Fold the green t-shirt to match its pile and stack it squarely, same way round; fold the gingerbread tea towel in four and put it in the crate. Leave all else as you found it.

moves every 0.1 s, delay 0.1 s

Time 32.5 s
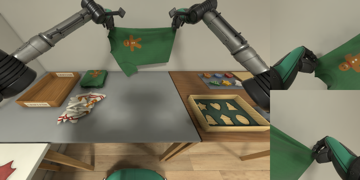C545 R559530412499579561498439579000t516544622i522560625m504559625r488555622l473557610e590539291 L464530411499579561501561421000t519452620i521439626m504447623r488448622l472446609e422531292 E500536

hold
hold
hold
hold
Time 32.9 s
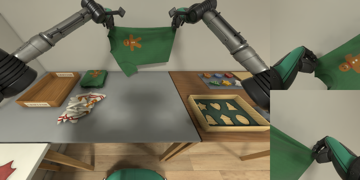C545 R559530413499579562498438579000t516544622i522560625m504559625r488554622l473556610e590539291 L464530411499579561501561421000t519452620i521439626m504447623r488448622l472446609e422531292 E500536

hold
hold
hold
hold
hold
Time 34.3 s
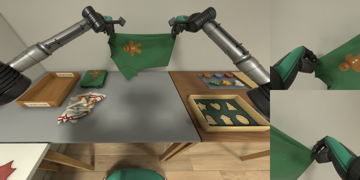C545 R559539405499579561499439579000t516544622i522560625m504559625r488554622l473556610e598547285 L465539404499580560501560420000t519452620i521439626m504447623r488448622l472446609e414536289 E500536

R500519481498500500500 L500520481498500500500
R500520480498500500500 L500520480
R500521479498500500500 L500521478497500500500
R500522477497500500500 L499522477497500500500
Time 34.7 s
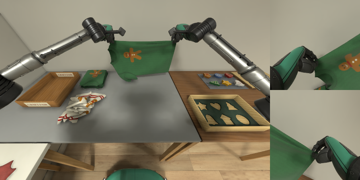C545 R559547397499581559499441581000t516544622i522560625m504559625r488554622l473556610e604552280 L465548395499581559501559419000t519452620i521439626m504447623r488448622l472446609e408540285 E500536

R501523476e516506483 L500523476497500500500
R500523476498500500500 L500523476498500500500
R500524475497500500500 L500523475497500500500
R500524475497499500500 L499524475497500500500
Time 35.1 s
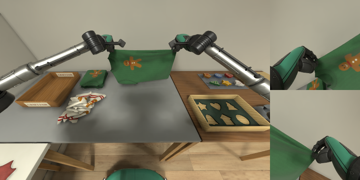C545 R559557387499582557499443582000t516544622i522560625m504559625r488554622l473556610e610555272 L465557385499583556501556417000t519452620i521439626m504447623r488448622l472446609e402545280 E500536

R500524475497499500500 L500523475497500500500e488506489
R500523476497500500500 L500524476e489505490
R500523476 L500524475498500500500
R500524475498500500500 L500525475497500500500
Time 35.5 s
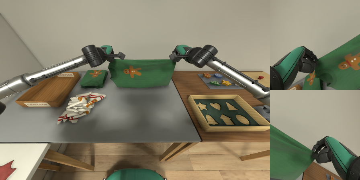C545 R559567376499584554499446584000t516544622i522560625m504559625r488554622l473556610e616557265 L465567375499584554502554416000t519452620i521439626m504447623r488448622l472446609e397547276 E500536

R500524475497500500500 L500523475497500500500
R500525474 L500525474
R500525473498500499500 L499526473498500501500
R500526473498500499500e511495481 L500526473497500501500
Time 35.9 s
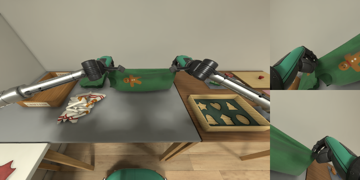C545 R559578365499586551499449586000t516544622i522560625m504559625r488554622l473556610e620558257 L465578364500586551501551414000t519452620i521439626m504447623r488448622l472446609e393551270 E500536

R500525474497500500500 L500525473
R500525474497500500500 L500524473498500500500
R500525474497500500500 L499524474497500500500
R500523475 L500523475e494503491
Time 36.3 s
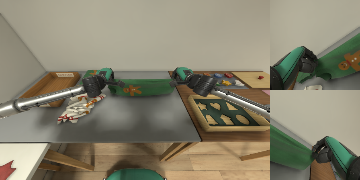C545 R560588354500587549499451587000t516544622i522559625m504559625r488554622l473556610e624556250 L466588352499587548501548413000t519452620i521439626m504447623r488448622l472446609e390555265 E500536

R500521476498500500500 L500521477498500500500
R500520477497499500500 L500519478498500500500
R500519478497500500500 L500518477497500500500
R500518478498500500500 L500518477497500500500
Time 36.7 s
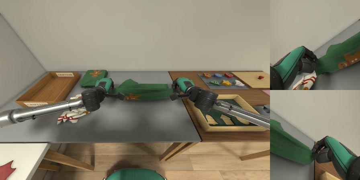C545 R560597344499589546498454589000t516544622i522559625m504559625r488554622l473556610e626554244 L466597342499589546501546411000t519452620i521439626m504447623r488448622l472446609e388556262 E500536

R500517477498500500500 L499517478
R501517478497500500500 L499517478498500500500
R500516480497500500500 L500516479497500500500
R500514482 L500514482
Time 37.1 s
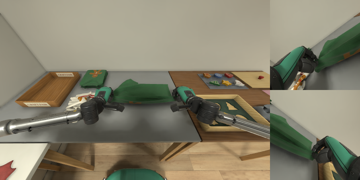C545 R560605335499590543499457590000t516544622i522559625m504559625r488554622l473556610e628552240 L466604333500590543501543410000t519452620i521439626m504447623r488448622l472446609e387559258 E500536

R500510486498500500500 L500510487498500500500
R501506491 L500506491
R500503496 L500503495
hold
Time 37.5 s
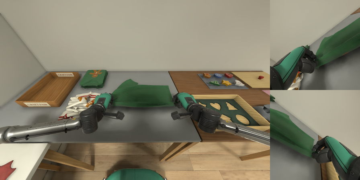C545 R560608329499591541499459591000t516544622i522559625m504559625r488554622l473556610e628551238 L466608328500591541501541409000t519452620i521439626m504447623r488448622l472446609e387560257 E500536

hold
hold
hold
R500501498 L500501499
R500503496499500500500 L500503497499500500500
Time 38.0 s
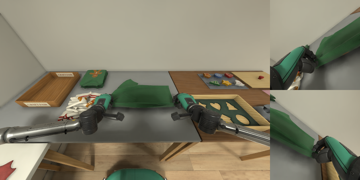C545 R560609329499591541499459591000t516544622i522559625m504559625r488554622l473556610e628551238 L466609327500591541501541409000t519452620i521439626m504447623r488448622l472446609e387560256 E500536

R500506494498500500500 L500506494498500500500i499525490
R500509492498500500500 L500509491498499501500
R500511490498500500500 L500511489497499501500t502475485m501506497e500500501
R501511489497500500500 L500511489497500500500
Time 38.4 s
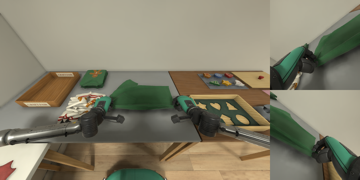C545 R560612326499592539498461592000t516544622i522559625m504559625r488554622l473556610e628551238 L466612324499593538502538407000t518452620i520439626m504448623r488448622l472446609e387560256 E500536

R501510490497500499500 L499510491497500500500m501506497r500501500
R500510491497500499500 L500510491t502474485
R500508493498500500500 L500507493498500500500
R500505495 L500505495l500501500
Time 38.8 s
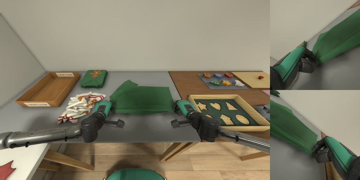C545 R560616322500594535498465594000t516544622i522559625m504559625r488554622l473556610e629551237 L466616320499594535502535406000t518452621i520439626m504447623r488449622l472446609e387561255 E500536

L500502497i500526489m500507497
hold
hold
Lt501474484r500501500
Lm501507497
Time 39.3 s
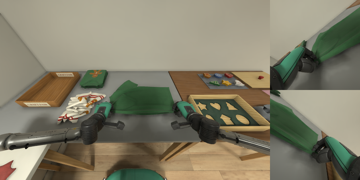C545 R560617321499594535498465594000t516544622i521559625m504559625r488554622l473556610e629551237 L466617320499594534502534406000t519452621i521439626m503449624r488450622l472447609e387561255 E500536

hold
Rt501510496i499490497m500496499 Lt500477487i498524490m501505497r500499500
R500500499499500500500t500502499i499494498m500498499r500502500l500502500 Lt498490496i499516495m501501499r500497500l500498500
Rt500490502i499501500m500502500r500508500l500508500 L500500500499500500500t496510502i499503498m500492501r500489500l500493500
R500499500499500500500t500490502i500501500m500501500r500506500l500505500 L500500499498500500500t495514503i498501499m500492502r500495500l500491500
R500499500498500500500t500487502i500506501m500505501r500507500l500506500 L500499499498500500500t495516503i499500499m500491502r500492500l501494500
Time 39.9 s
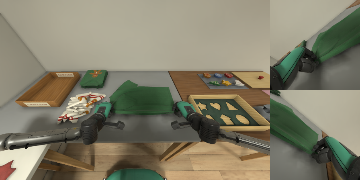C545 R560617321499594534498466594006t515539623i521559625m504560625r488559622l473561610e629551237 L466617320499594534502534406000t518457622i522441626m504444624r488443622l472443609e387561255 E500536

R500499499498500500500t500492501l500504500 L500499499498500500500t497513502i499495500m500493501r500494500l500493500
R500499499498500500500t500494500i500505500m500505500r500505500l500506500 L500499499498500500500t499507501i500495500m500494500r500493500l500494500
R500499499497500500500t500496500i500505500m500504500r500505500l500505500 L500499499497500500500t500505500i500493500m500495500r500494500l500493500
R501498499497500500500i500503500l500504500 L499498499497500500500i500496500r500496500l500495500
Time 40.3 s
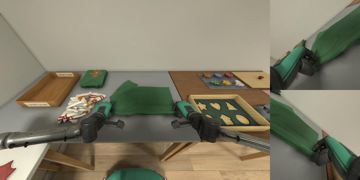C545 R560617321499595531498469595022t515528625i521565626m504565625r488565622l473567610e629551237 L466617319499595531502531405020t514471624i521436625m504435625r488436622l472434609e386561256 E500536

R502496498497500500500t500498500i500503500m500503500r500503500 L497496499497500500500t501504500i500496500m500497500r500496500l500496500
R503493498497500500500t500496500i500504500m500504500r500504500l500504500 L496493499497500500500t500504500i500496500m500496500r500496500l500496500
R504491499496500500500t500495500i500505500m500505500r500505500l500505500 L495491499497500500500t500505500i500495500m500495500r500494500l500495500
R505489500496500500500 L495488500496500500500r500496500
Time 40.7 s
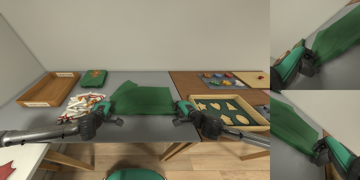C545 R561615320500596527498473596030t515525625i521570626m504570625r488570622l472572610e629548236 L465615318499596526502526404030t515476624i521431625m504431626r488430622l472428609e385558255 E500536

R504486502496500500500 L496486501496500500500
R503483504496500500500 L496484504496500500500
R503481506496500500500 L496482506495500500500
R503480508496500500500 L496480508495501500500
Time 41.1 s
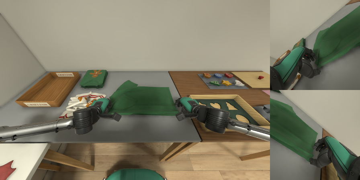C545 R563609321500598521499479598036t515522625i521572626m504572626r488573622l472574610e630545236 L463609319499598521502521402035t515478624i521428625m504428626r488427622l472426609e384555255 E500536

R502481510495500500500 L497480510496501500500
R501482511495500500500 L498482512496500500500
R501484513496500500500 L498485513496500500500
R501488516497500500500 L499488516496500500500
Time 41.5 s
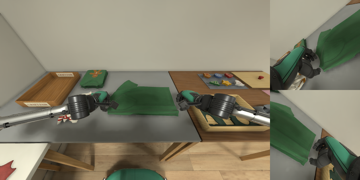C545 R564601325500599514499486599036t515522625i521572626m504572626r488573622l472574610e629545239 L462601324500599514502514401035t515478624i521428625m504428626r488427622l472426609e384551257 E500536

R501491521497500500500 L500491520496500500500e506494513
R500493526496500500500 L501492526496500500500
R500493532496500500500e489516527 L501493532496500500500
R500494535496500500500 L500494535497500499500
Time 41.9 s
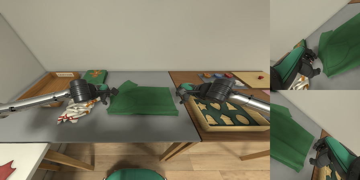C545 R564598334500600509498491600036t515522625i521572626m504572626r488573622l472574610e626552248 L461598333499600508501508400035t515478624i521428625m504428626r488427622l472426609e387550263 E500536

R500494535497500500500 L499495535497500499500
R499496528498500500500 L499496529498500500500
R500497520499500500500 L500496521499500500500
R500498511 L500497511
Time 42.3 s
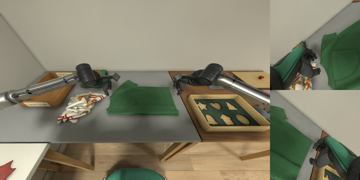C545 R564596347500600504498496600036t515522625i521572626m504572626r488573622l472574610e620556257 L461596345500600504501504400035t515478624i521428625m504428626r488427622l472426609e392550269 E500536

R500498505 L501498504
hold
hold
hold
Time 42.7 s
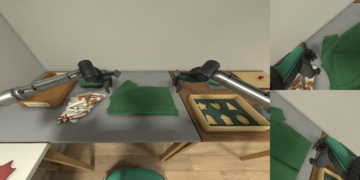C545 R564596349500600504498496600036t515522625i521572626m504572626r488573622l472574610e620557258 L461595348500600504502504400035t515478624i521428625m504428626r488427622l472426609e393550270 E500536

B503501500
B510505500
B519509501
B526513501
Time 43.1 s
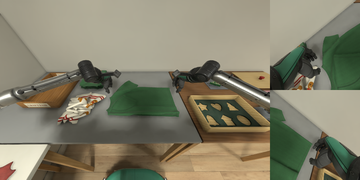C545 R563595350500600505498495600036t515522625i521572626m504572626r488573622l472574610e619557259 L461595348500600504502504400035t515478624i521428625m504428626r488427622l472426609e392550271 E500536

B528513502
B524512501
B516508501
hold
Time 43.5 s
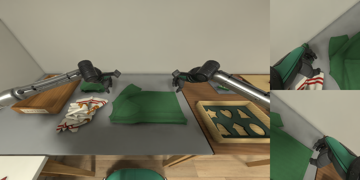C545 R564596349500600503498497600036t515522625i521572626m504572626r488573622l472574610e620557257 L461596347500600503502503400035t515478624i521428625m504428626r488427622l472426609e393550268 E500536

L501497496
hold
hold
hold
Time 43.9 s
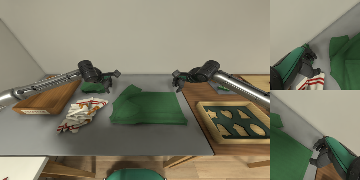C545 R564596350500600504498496600036t515522625i521572626m504572626r488573622l472574610e620557258 L461595348500600504502504400035t515478624i521428625m504428626r488427622l472426609e392550270 E500536

hold
hold
hold
R501501500 L503501502
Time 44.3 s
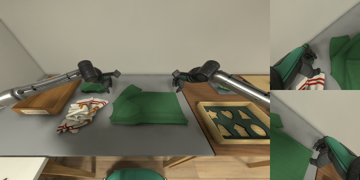C545 R564596349500600504498496600036t515522625i521572626m504572626r488573622l472574610e620557258 L461595348500600504502504400035t515478624i521428625m504428626r488427622l472426609e392550270 E500536

R501503502 L506503506
R501506504 L511506511
R502508505i500499500r500499500 L516507516
R503510506 L521509520
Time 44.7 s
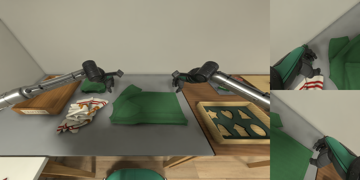C545 R564598351500600504498496600036t515522625i521572626m504572626r488573622l472574610e619558258 L465598352500600503502503400035t515478624i521428625m504428626r488427622l472426609e397552274 E500536

R504511507 L524511523
R504512508 L527512526
R504513509 L528513528
R504514509 L529513528
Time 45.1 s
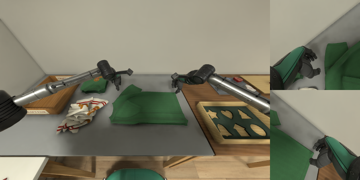C545 R566603354500600504498496600036t515521625i521572626m504572626r488572622l472574610e618560259 L476603363500600503501503400035t515478624i521428625m504428626r488427622l472426609e409555283 E500536

R504514509 L529514528
R503513508500501500500 L528513527e536501516
R503512507t500501500m500499500 L526511525t500499500i500501500r500501500
R503510506 L522509522
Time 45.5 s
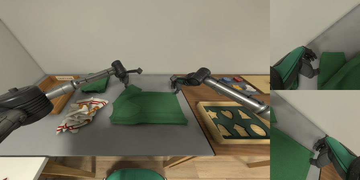C545 R567609358500600504499496600035t515522625i521572626m504572626r488572622l472574610e616562261 L487608374500600503501503400035t515478624i521428625m504428626r488427622l472426609e424556290 E500536

R503508505 L519509518
R502505504 L513506513
R500503503 L508503508
R500502501 L503501504
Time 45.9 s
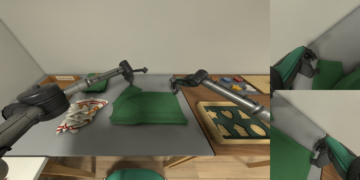C545 R568612359500600504499496600034t515522625i521572626m504571625r488572622l472574610e615563261 L493611380500600503501503400034t515478624i521429625m504428626r488428622l472426609e434557292 E500536

hold
hold
R500499500
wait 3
R499499500
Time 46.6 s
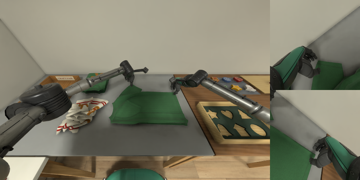C545 R568612360500600504499496600034t515522625i521572626m504571625r488572622l472574610e615563262 L493612380500600504501504400034t515478624i521429625m504428626r488428622l472426609e434557292 E500536

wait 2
R500499500
hold
R500500499t500501500i500499500m500499500r500499500l500499500 L500501499m500501500r500501500l500501500
R501503496 L500503496
R501505494t500501500i500498500m500499500r500498500l500498500 L499505494t500497500i500501500l500502500
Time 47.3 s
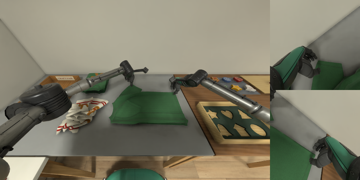C545 R568612359500600504499496600033t515523625i521571626m504571625r488572622l472574610e615563261 L493612380500600504501504400034t515478624i521429625m504428626r488429622l472426609e434557292 E500536

R501507494r500499500 L499506493t501492498i500504499m500502499
R501508495 L499507495t500497500i500501500
R500508497 L500508497t500502500m500501500
R500508499 L499508499
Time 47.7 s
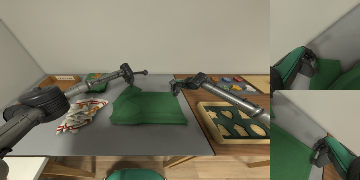C545 R568615357500600504499496600032t515523625i521569626m504570625r488570622l472572610e616564260 L493615378500600504501504400027t515473624i521431625m504430625r488429622l472427609e433559291 E500536

R500509500 L500509500
R500508500 L500508500
R500506500 L500506500
R500503500 L500503500
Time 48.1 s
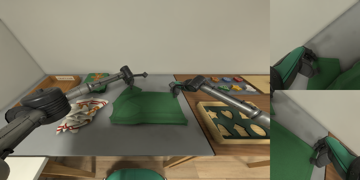C545 R568618357500600504499496600032t515523625i521569626m504570625r488570622l472572610e616565260 L493618378500600504501504400031t515476624i521430625m504430625r488429622l472428609e433560291 E500536

Lt500500501
hold
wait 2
Rt500504499i500497499m500499499r500495500l500495500 Lt501497500i500501500m500501500r500505500l500505500
Rt501511497i500493498m500497499r500493500l500493500 Lt501489497i500505499m500503499r500506500l500506500
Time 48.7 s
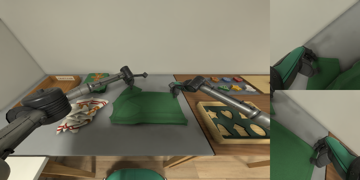C545 R568618357500600504499496600031t515524624i521569626m504570625r488570622l472572610e616565260 L493618378500600504501504400030t514475625i521430625m504430625r488429622l472428609e434560291 E500536

Rt502518495i500490497m500495498 Lt502482495i500509498m500505499r500506500
Rt502517495i500491498m500495499 Lt502483495i500509498m500505499l500503500
Rt501511497r500498500l500498499 Lt501492498i500505499r500502500
Rt500502500i500498500r500498500l500498500 Lt500501501i500500501r500502500l500502500
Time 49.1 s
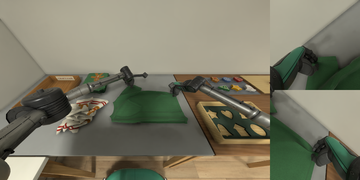C545 R568619357500600504499496600005t517542620i521559623m504565624r488564622l472566610e615565259 L493618378500600504501504400006t516458620i521439623m504436624r488436622l472434609e433560291 E500536

Rt500501501i500498500m500498500r500497500l500497500 Lt500502501i500500501m500501500r500503500l500503500
Rt499499501r500497500 Lt499503502
Rt500504499i500496499m500497500l500497500 Lt500496499i500503499m500503500r500502500l501502500
Rm500497500r500498500 Lt501492498i500505499m500503500r500502500l501502500
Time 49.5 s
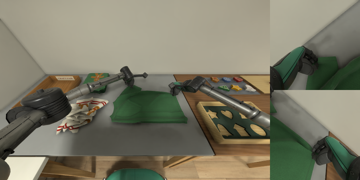C545 R568619357500600504499496600003t516542620i521557623m504563624r488560622l472562609e616565260 L493618378500600504501504400007t516460622i521440624m504437624r488439622l472437609e433560291 E500536

Rt500506498i500496499m500497500r500498500l500498500 Lt501490497i500505499m500504500l500502500
Rt500506498i499495499m500497500r500498500 Li500505499r500502500l500502500
Rt500506498l500498500 Lt501492497i500506498m500503499r500503500l500502500
Rt501507498i499494498m500497499r500498500 Lm500503499l500502500
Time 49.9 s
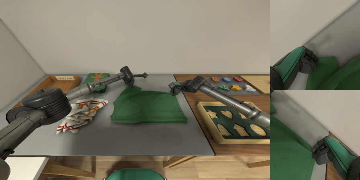C545 R568619357500600504499496600000t516544620i521557624m504560624r488558622l472560609e616565260 L493618378500600504501504400000t516456621i521442624m504441624r488441622l472439609e433560291 E500536

Ri500493498m500497499r500498500l500498500 Lt501491496i499507498l500502500
Rt501507498r500498500 Lt501491497
Ri500494499m500497500r500498500l501498500 Lm500501500r500501500
Rt501507497i500494498m500497499 Li500508498m500501500l500501500
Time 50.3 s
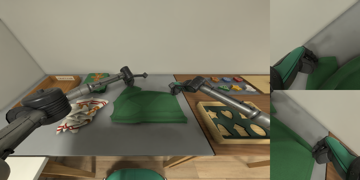C545 R568619357500600504499496600000t516546620i521554624m504558624r488555622l473557609e616565260 L493618378500600504501504400000t516456621i521442624m504444623r488444622l472442609e433560291 E500536

Ri500493498m500496499r500498500l500498500 Lt501490496m500502500r500502500l500502500
Rt501508497l500498500 L499502500
Li499509497
Ri499493497m501497499r500499500 Lm500501500r500501500l500501500
Rt501509497m501496499r500499500l500499500 Lt502490496
hold
Ri499492497r500499500
Rt501510496m500496498r500499500l500499500 Lt502489496m500501500
Ri500491497 Li500510497r500501500
Rr500499500 Ll500501500
